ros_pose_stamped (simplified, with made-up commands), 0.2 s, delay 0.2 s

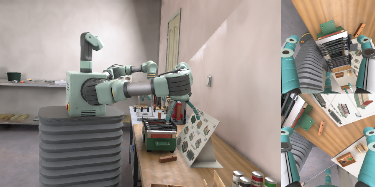R 467 -217 250, 0 1 -100, -5 -100 -1, 142, tips 0 -97 137, 84 49 137, -84 48 137. L 540 302 265, -2 -21 -98, 100 -8 0, 142, tips 0 87 143, 76 -44 143, -76 -44 144. Base. Camera -159 -1289 517, 36 93 -12, 93 -35 4
right_pose: {position: {x: 0.4672, y: -0.2174, z: 0.2499}, orientation: {x: -1.000, y: 0.026, z: -0.001, w: 0.003}}
right_gripper: {position: 0.1421}
right_thumb: {thumb_x: 0.0000, thumb_y: -0.0971, thumb_z: 0.1369}
right_index: {index_x: 0.0844, index_y: 0.0487, index_z: 0.1371}
right_middle: {middle_x: -0.0839, middle_y: 0.0485, middle_z: 0.1370}
left_pose: {position: {x: 0.5402, y: 0.3021, z: 0.2648}, orientation: {x: 0.729, y: 0.676, z: -0.078, w: 0.072}}
left_gripper: {position: 0.1421}
left_thumb: {thumb_x: 0.0000, thumb_y: 0.0872, thumb_z: 0.1431}
left_index: {index_x: 0.0757, index_y: -0.0440, index_z: 0.1433}
left_middle: {middle_x: -0.0757, middle_y: -0.0439, middle_z: 0.1439}
base: {forward: 0.0000, left: 0.0000, turn_left: 0.000}

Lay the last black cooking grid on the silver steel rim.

right_pose: {position: {x: 0.4672, y: -0.2182, z: 0.2498}, orientation: {x: -1.000, y: 0.026, z: -0.001, w: 0.003}}
right_thumb: {thumb_x: 0.0000, thumb_y: -0.0971, thumb_z: 0.1370}
right_index: {index_x: 0.0841, index_y: 0.0484, index_z: 0.1373}
right_middle: {middle_x: -0.0839, middle_y: 0.0480, middle_z: 0.1369}
left_pose: {position: {x: 0.5401, y: 0.3013, z: 0.2651}, orientation: {x: 0.729, y: 0.676, z: -0.077, w: 0.072}}
left_thumb: {thumb_x: 0.0000, thumb_y: 0.0871, thumb_z: 0.1432}
left_index: {index_x: 0.0758, index_y: -0.0441, index_z: 0.1439}
left_middle: {middle_x: -0.0760, middle_y: -0.0442, middle_z: 0.1438}
base: {forward: 0.0230, left: 0.0300, turn_left: -0.190}
